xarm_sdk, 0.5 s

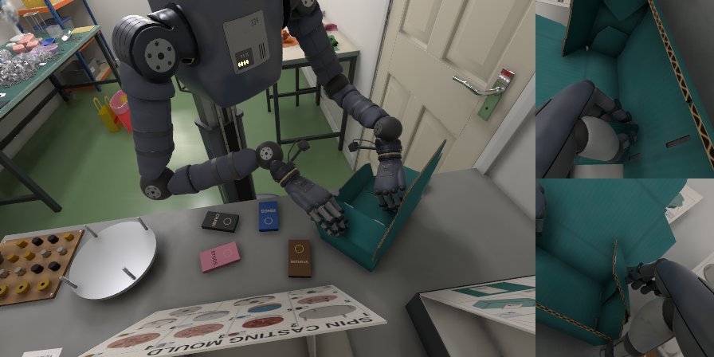R 448 -95 78, 45 -1 -89, 89 -2 45, 89, tips 15 -5 124, 20 100 125, 4 98 125, -13 98 122, -28 98 105. L 534 96 19, 47 0 -88, -25 96 -14, 0, tips 17 -40 124, 21 -52 125, 2 -48 124, -12 -46 121, -27 -50 108. Base. Camera 643 -435 634, -54 45 -71, 70 71 -9
right.set_servo_cartesian([448.0, -94.8, 78.4, 153.3, -0.2, 88.6])
right.set_gripper_position(784)
right.move_thumb(14.9, -4.6, 124.3)
right.move_index(20.0, 99.6, 124.6)
right.move_middle(4.0, 98.5, 125.2)
right.move_ring(-12.7, 98.4, 121.9)
right.move_little(-27.7, 98.5, 105.4)
left.set_servo_cartesian([534.4, 96.2, 19.1, -171.2, 26.9, -161.1])
left.set_gripper_position(0)
left.move_thumb(16.8, -39.5, 123.6)
left.move_index(21.5, -52.4, 124.8)
left.move_middle(2.0, -48.3, 124.3)
left.move_ring(-12.0, -46.1, 120.5)
left.move_little(-27.2, -50.2, 108.3)
base.move(0.0, 0.0, 0.0)

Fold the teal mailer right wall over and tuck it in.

right.set_servo_cartesian([453.9, -91.8, 76.4, 153.0, 0.3, 89.1])
right.set_gripper_position(566)
right.move_thumb(14.9, 3.0, 124.4)
right.move_index(21.3, 85.5, 125.3)
right.move_middle(4.0, 84.0, 125.2)
right.move_ring(-12.7, 85.4, 121.9)
right.move_little(-27.7, 88.5, 109.4)
left.set_servo_cartesian([535.1, 98.1, 0.7, -172.3, 26.0, -161.8])
left.move_thumb(20.4, -74.3, 104.6)
left.move_index(19.0, -33.4, 115.7)
left.move_middle(4.7, -39.6, 119.3)
left.move_ring(-11.4, -44.2, 119.3)
left.move_little(-27.3, -49.9, 108.6)
